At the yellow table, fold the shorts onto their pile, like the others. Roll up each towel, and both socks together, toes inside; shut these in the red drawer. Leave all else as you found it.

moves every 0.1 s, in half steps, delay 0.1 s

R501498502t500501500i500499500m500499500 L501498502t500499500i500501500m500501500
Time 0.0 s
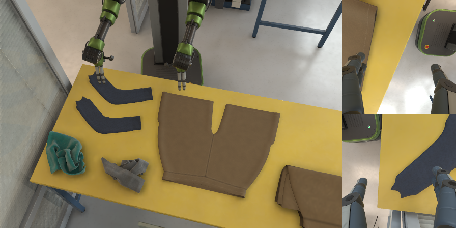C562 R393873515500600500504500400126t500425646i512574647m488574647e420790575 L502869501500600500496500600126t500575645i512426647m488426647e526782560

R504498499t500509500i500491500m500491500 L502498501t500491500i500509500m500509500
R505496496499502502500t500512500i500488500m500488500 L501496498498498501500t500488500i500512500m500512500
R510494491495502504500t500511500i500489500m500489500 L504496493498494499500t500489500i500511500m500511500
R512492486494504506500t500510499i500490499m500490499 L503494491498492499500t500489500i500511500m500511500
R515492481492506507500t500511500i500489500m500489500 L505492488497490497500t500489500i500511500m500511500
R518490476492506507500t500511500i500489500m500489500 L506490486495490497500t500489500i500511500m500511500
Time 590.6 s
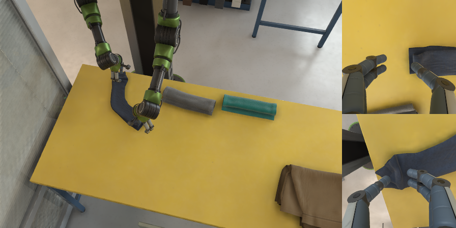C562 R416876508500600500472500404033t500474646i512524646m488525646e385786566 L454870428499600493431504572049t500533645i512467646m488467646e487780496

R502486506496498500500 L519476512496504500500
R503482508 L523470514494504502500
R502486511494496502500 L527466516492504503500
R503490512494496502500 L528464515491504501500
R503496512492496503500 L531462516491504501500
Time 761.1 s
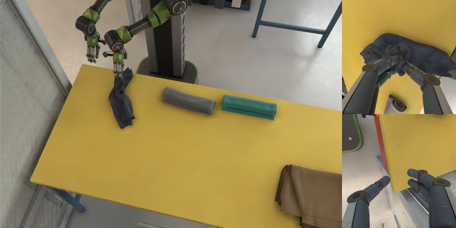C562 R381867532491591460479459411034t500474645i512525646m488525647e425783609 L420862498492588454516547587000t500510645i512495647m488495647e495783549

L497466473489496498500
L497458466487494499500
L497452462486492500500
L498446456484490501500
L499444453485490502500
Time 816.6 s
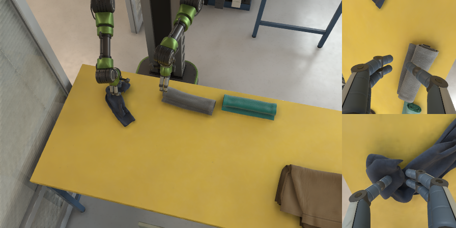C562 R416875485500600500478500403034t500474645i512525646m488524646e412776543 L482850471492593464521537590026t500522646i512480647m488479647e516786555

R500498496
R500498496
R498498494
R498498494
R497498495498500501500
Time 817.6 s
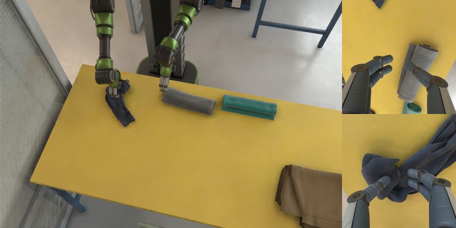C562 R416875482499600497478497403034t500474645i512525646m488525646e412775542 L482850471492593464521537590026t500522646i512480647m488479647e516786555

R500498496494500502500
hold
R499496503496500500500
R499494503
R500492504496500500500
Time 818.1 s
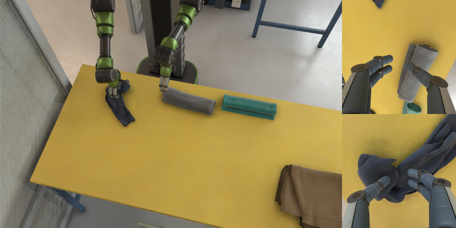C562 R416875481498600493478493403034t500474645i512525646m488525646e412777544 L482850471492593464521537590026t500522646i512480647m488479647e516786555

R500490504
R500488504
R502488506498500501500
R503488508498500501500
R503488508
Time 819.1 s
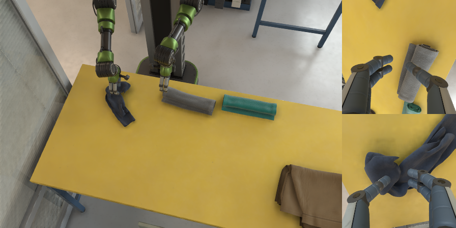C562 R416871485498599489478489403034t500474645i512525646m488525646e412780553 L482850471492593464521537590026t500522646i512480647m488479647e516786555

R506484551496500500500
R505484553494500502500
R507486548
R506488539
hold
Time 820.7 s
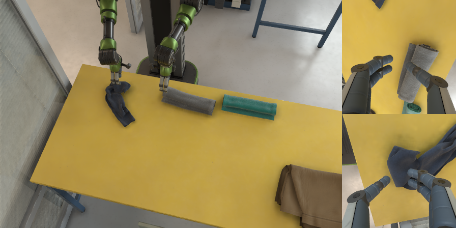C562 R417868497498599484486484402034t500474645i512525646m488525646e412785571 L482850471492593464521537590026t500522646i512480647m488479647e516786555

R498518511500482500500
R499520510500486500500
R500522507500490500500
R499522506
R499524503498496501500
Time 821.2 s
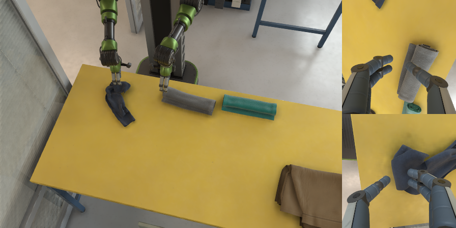C562 R417872499500599484498484401034t500474645i512525646m488525646e412785571 L482850471492593464521537590026t500522646i512480647m488479647e516786555

R499526503
R500526500
R501522502
R501514502
hold
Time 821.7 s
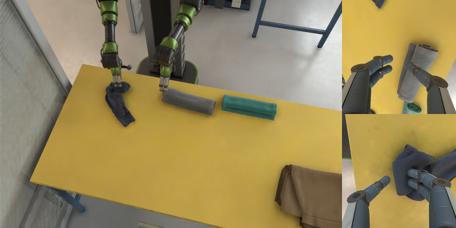C562 R417878499500599484500484401034t500474645i512525646m488525646e412785570 L482850471492593464521537590026t500522646i512480647m488479647e516786555

hold
hold
Ri500499501
R498500501
hold
hold
R501500502
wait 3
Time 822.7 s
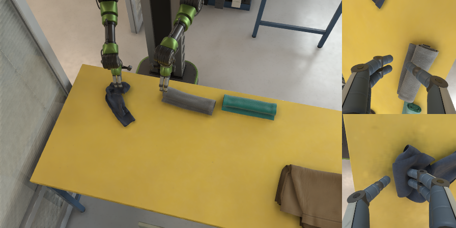C562 R417878499500599484500484401034t500474645i512525647m488525646e412785569 L482850471492593464521537590026t500522646i512480647m488479647e516786555

R502500506m500499500
R503500512502502499500
R507500522502504499500i500500499
R510500527502506499500
R511500533500508500500
R512500537500510500500i500501500
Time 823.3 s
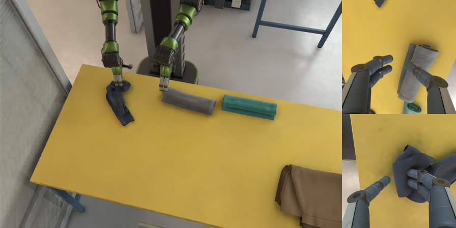C562 R418879503500599484497484401034t500474645i512525646m488525646e412786573 L482850471492593464521537590026t500522646i512480647m488479647e516786555

R513500539500510500500
R515500538500508500500
R514500536500508500500
R513500535502508499500
R510500531502508499500m500500501
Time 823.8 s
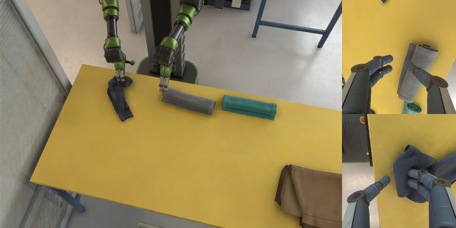C562 R420879510498599484491484402034t500474645i512526646m488525646e412786579 L482850471492593464521537590026t500522646i512480647m488479647e516786555

R509502530502506499500
R510502527500506500500i500499500
R511500524i500499501
R508502523500504500500
R507502519498504501500m500500499
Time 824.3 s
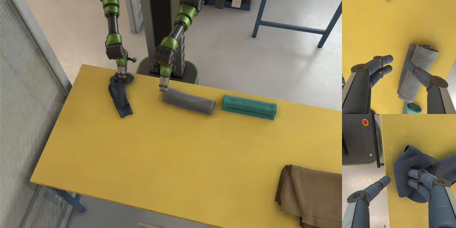C562 R422879515498599485486485402034t500474645i512526647m488525647e411787585 L482850471492593464521537590026t500522646i512480647m488479647e516786555

R506504517494504502500i500499500
R506504517487504501500
R503506517479502504500m500499500
R504508514470502505500m500499500
R504508514467502507500
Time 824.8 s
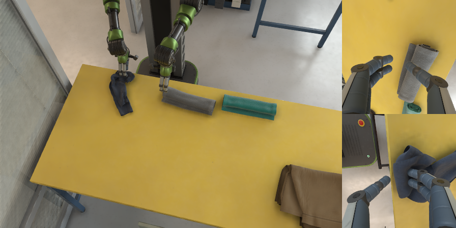C562 R423880518496597477484476404034t500474645i512525647m488526647e410787591 L482850471492593464521537590026t500522646i512480647m488479647e516786555

R505508516464502506500i500499499
R505508516465504505500
R505508516465504505500
R504508514465502505500i500499500
R504508514464502506500
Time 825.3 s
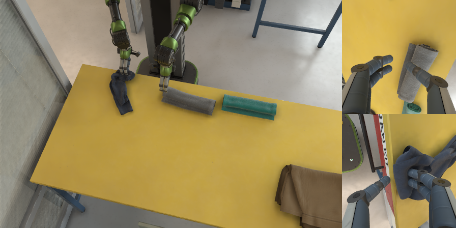C562 R424881520491588454484453413034t500474645i512525646m488525647e407785604 L482850471492593464521537590026t500522646i512480647m488479647e516786555

R504510514465502508500
R507510515465504508500m500498500
R507510515465502508500
R506508513465502508500i500498500
R503508512467502507500
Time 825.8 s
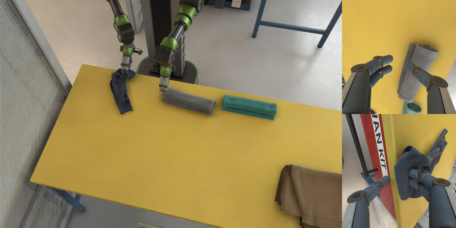C562 R425883522485571431486430430034t500474645i512525647m488525647e398782612 L482850471492593464521537590026t500522646i512480647m488479647e516786555

R505508511467502507500
R505508511468502506500
R506506510473502505500
R504504507479502504500
R503504505485502502500m500499499
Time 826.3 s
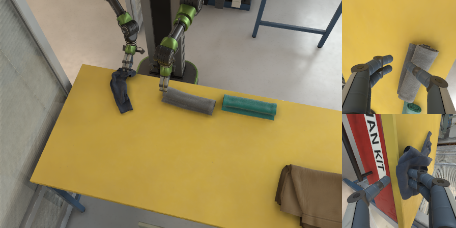C562 R425884524481555419488417446034t500474645i512525647m488525647e393782610 L482850471492593464522537590026t500522646i512480647m488479647e516786555

R502502503489500502500
hold
hold
R501500502500500500500m500501500
hold
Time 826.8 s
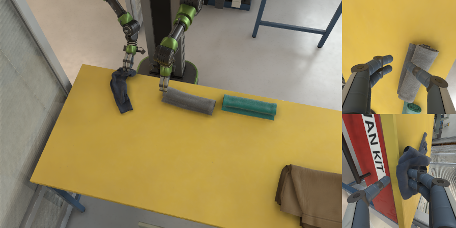C562 R426884524481550416488413451034t500474645i512524647m488525646e391782608 L482850471492593464522537590026t500522646i512480647m488479647e516786555

Ri500500499
R501498502t500505500i500495500m500496501
R500496500
Rt500505500
R499494498t500505500i500495500m500494500
Rt500505500i500494499m500494499
R500494500t500505500m500494499
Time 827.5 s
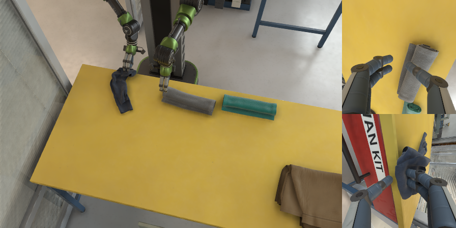C562 R425884524481550416488414451024t500480645i512521647m488521647e391782608 L482850471492593464522537590026t500522646i512480647m488479647e516786555

R500494500t500505500i500494500m500494500
R499494498t500505500m500495500
R499494498t500505500i500495500m500495500
Rt500505500i500493499m500494499
R500494500t500505500i500493499m500494499
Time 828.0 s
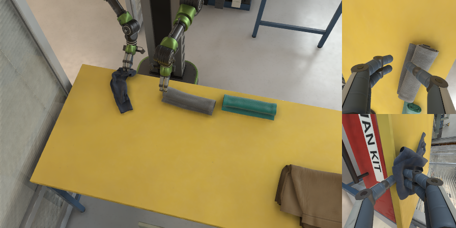C562 R425883523481550416488414451011t500487646i512516647m488515647e391782609 L482850471492593464522537590026t500522646i512480647m488479647e516786555

R502494499t500505500m500494500
Rt500506499i500493499m500493499
Rt500502499i500493499m500493499
R501498497i500492499m500491499
Ri500497499
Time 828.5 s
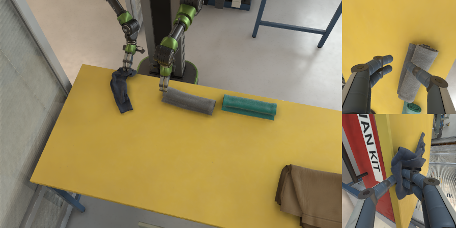C562 R425882523481550416488414451007t500487647i512512648m488511648e391782609 L482850471492593464522537590026t500522646i512480647m488479647e516786555

Rm500491498
Rt500509496i500491496m500492496
hold
Ri500491497
Rt500509497
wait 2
R501498502503500501500
R501494502504500500500
R501490502509502499500
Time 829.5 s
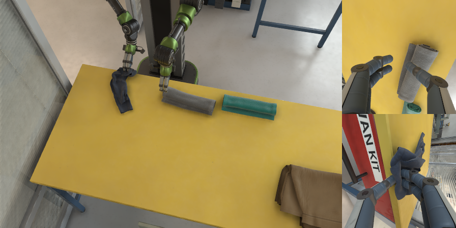C562 R425882523481551416489414451006t500487646i512511648m488510648e391782609 L482850471492593464522537590026t500522646i512480647m488479647e516786555

R500486504511502498500
R500480504515500498500t500509497m500491497
R500478504518500495500t500510496i500491496m500491496
R500476500523500495500t500511496i500490496m500490496
R500474496525500494500i500489496
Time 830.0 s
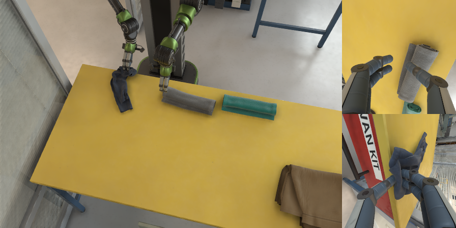C562 R425878523481559422487420442005t500488646i512510648m488509648e392781613 L482850471492593464522537590026t500522646i512480647m488479647e516786555

R499472491526498493500t500512495m500489495
R500472488528498492500t500513494i500488495m500488495
R499474487528498492500t500514494
R496476486529498493500t500515494i500487495m500487495
R495476484529498493500t500516493i500486494m500487494
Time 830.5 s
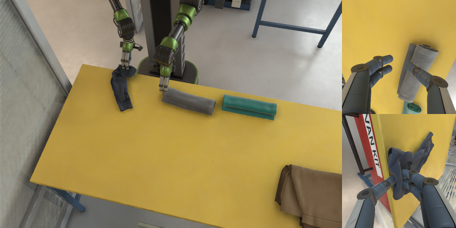C562 R425874522485573434484432429004t500488646i512510648m488509648e397781615 L482850471492593464522537590026t500522646i512480647m488479647e516786555

R494478483529496493500m500486494
R493478481529496493500t500517492i500485494
R493480481529498493500t500518491i500485493m500485493
R492482479527498495500t500519491i500484493
R492484477527498495500
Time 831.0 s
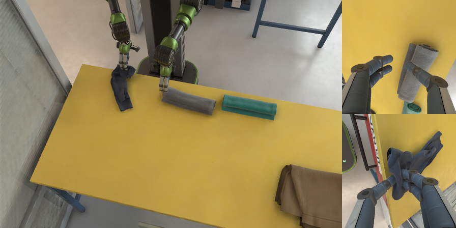C562 R424869518490587452483451415004t500488646i512510647m488508648e406784608 L482850471492593464522537590026t500522646i512480647m488479647e516786555

R489490476528496496500
R491492475528496496500
R490496473528496496500
R490498473527496495500m500485493
R487500473527494495500
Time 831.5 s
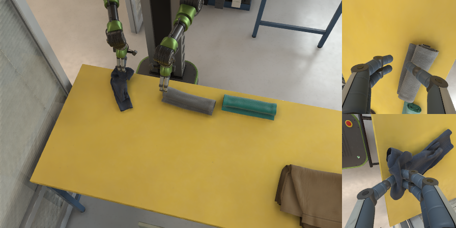C562 R422868513494595468484468407004t500488646i512510647m488508647e409786597 L482850471492593464521537590026t500522646i512480647m488479647e516786555

R489502471526494496500
R489504471526494496500
R490504473524496497500
R491506475522496498500
R491508475522496498500
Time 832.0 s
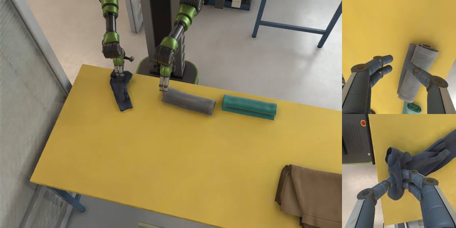C562 R420869508498599486487486402003t500488646i512510647m488508647e412786581 L482850471492593464521537590026t500522646i512480647m488479647e516786555

R492512477521496499500
R492514477519496497500
R493514481518496498500
R495514484515498498500
R495512489511498498500
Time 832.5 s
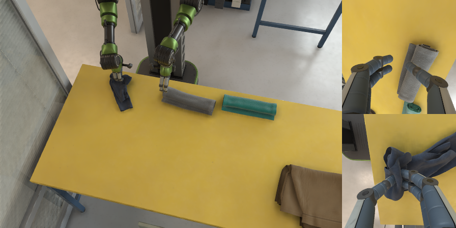C562 R418872502500600502490502401003t500488646i512510647m488508647e412783562 L482850471492593464521537590026t500522646i512480647m488479647e516786555

R497510492507498500500
hold
hold
hold
hold
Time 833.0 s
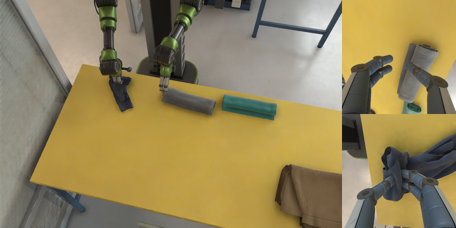C562 R418874501500600507491507401003t500488646i512510647m488508647e413782558 L482850471492593464521537590026t500522646i512480647m488479647e516786555

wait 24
Rt500517492i500486494m500487494
Rt500507496i500496497m500497497
Rt500493499i500509499m500510499
R500498500t500486499i500515499m500516499
Rt500485500i500516500m500517500
Ri500510500m500511500
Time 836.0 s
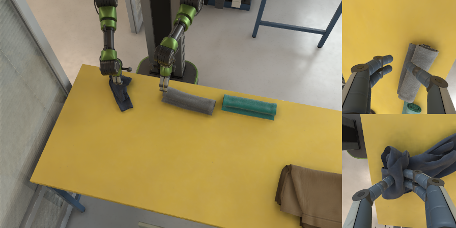C562 R418873501500600507491507401027t500477645i512522646m488521646e413782558 L482850471492593464521537590026t500522646i512480647m488479647e516786555

Rt500497500i500504500m500504500
R499500503
hold
R500500500
R500498500499500498500
R501498497
R499498498
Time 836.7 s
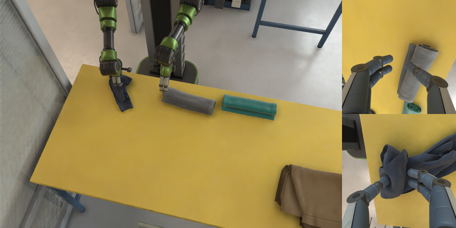C562 R418874500500600506491506401035t500473645i512526646m488525646e412782557 L482850471492593464521537590026t500522646i512480647m488479647e516786555

R500500496
R500500496497500499500
R500498496
R500498496
R498498494497500499500
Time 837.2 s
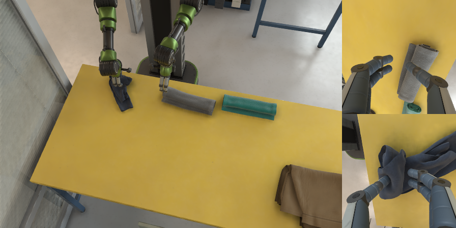C562 R418874499501600505491505401035t500473645i512526646m488525646e412782557 L482850471492593464521537590026t500522646i512480647m488479647e516786555

R499500491496500500500
R498498489493500500500
R500498488
R499498491493500500500
R499500491494500502500
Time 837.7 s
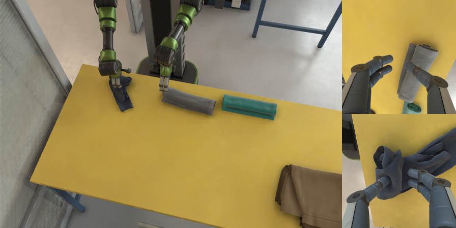C562 R417873497501600502491502400035t500473645i512526646m488525646e412782557 L482850471492593464521537590026t500522646i512480647m488479647e516786555

R498500494494500502500
R500498496494500502500
hold
R501496502496500500500
R499494503
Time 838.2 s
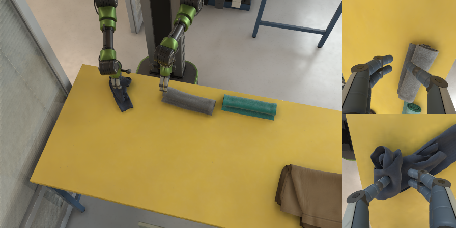C562 R417873495500600498491498400035t500473645i512526646m488525646e412782558 L482850471492593464521537590026t500522646i512480647m488479647e516786555

R500492504
R500490504497500499500
R500488504
R502488506
R502486506498500501500
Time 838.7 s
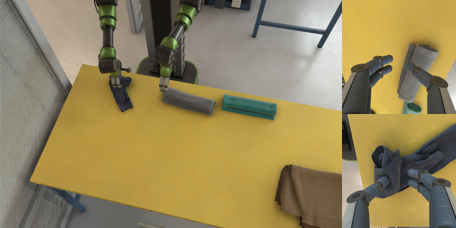C562 R417872496500600497491497400035t500473645i512526646m488525646e412783560 L482850471492593464521537590026t500522646i512480647m488479647e516786555

R501488509496500500500
R502488511494500502500
R502488518494502502500
R504486526491502501500
R505486535488504500500
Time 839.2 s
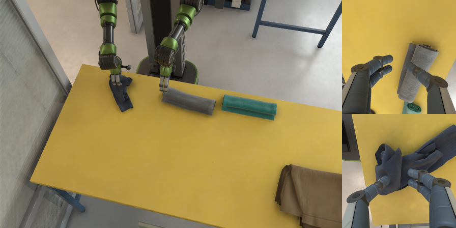C562 R418869498500600493490493401035t500473645i512526646m488525646e412785567 L482850471492593464521537590026t500522646i512480647m488479647e516786555

R506486543485504502500
R506484551483506504500
R506484551485506502500
R505488542487506501500
R505492530489504502500
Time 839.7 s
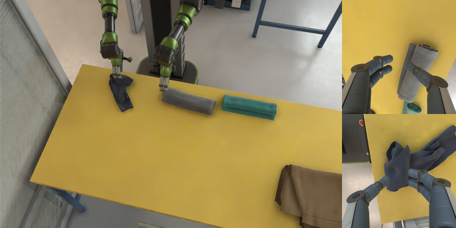C562 R419866506498599483487483402035t500473645i512526646m488525646e412786581 L482850471492593464521537590026t500522646i512480647m488479647e516786555

hold
R502496506497500499500
R499498503
hold
hold
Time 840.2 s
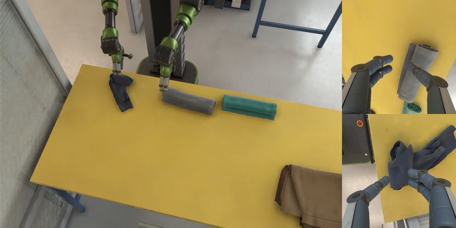C562 R419866509498598480486480403035t500473645i512526646m488525646e411787587 L482850471492593464521537590026t500522646i512480647m488479647e516786555

R502508506503504501500t500498500i500502500m500503500
R504516510504508500500
R505522511504512500500t500498500i500502500
R505526511506512498500
R504528510504510500500
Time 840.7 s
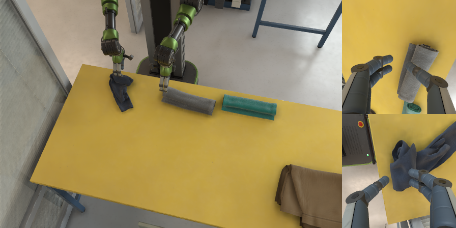C562 R419869510497598482481482403039t500471645i512528646m488528646e411787586 L482850471492593464521537590026t500522646i512480647m488479647e516786555

R503530508504508500500
R500528504
R501528502
R501528502
R501524502
